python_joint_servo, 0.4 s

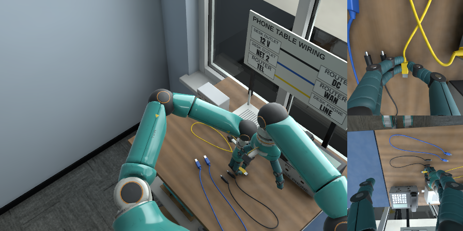R joints 151 37 -81 81 124 -98 -11, 436 56 280, 0 0 -100, 0 100 0, 126, tips 0 -75 146, 12 74 147, -12 74 147. L joints 124 68 -99 102 -79 72 51, 525 195 18, 0 0 -100, 99 -11 0, 7, tips 0 12 144, 12 -11 146, -12 -13 146. Torso joints 361. Base. Camera -64 -253 1175, 37 54 -76, 78 -62 -7
right.servo_j([2.641, 0.641, -1.419, 1.410, 2.158, -1.711, -0.191])
right.gripper.move(0.126)
right.move_thumb(0.000, -0.075, 0.146)
right.move_index(0.012, 0.074, 0.147)
right.move_middle(-0.012, 0.074, 0.147)
left.servo_j([2.162, 1.195, -1.722, 1.789, -1.372, 1.264, 0.890])
left.gripper.move(0.007)
left.move_thumb(0.000, 0.012, 0.144)
left.move_index(0.012, -0.011, 0.146)
left.move_middle(-0.012, -0.013, 0.146)
torso.move(0.361)
base.move(0.000, 0.000, 0.000)

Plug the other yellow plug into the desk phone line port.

left.servo_j([2.218, 1.167, -1.700, 1.772, -1.325, 1.316, 1.096])
left.gripper.move(0.000)
left.move_thumb(0.000, -0.008, 0.133)
left.move_index(0.012, 0.006, 0.138)
left.move_middle(-0.012, 0.005, 0.138)
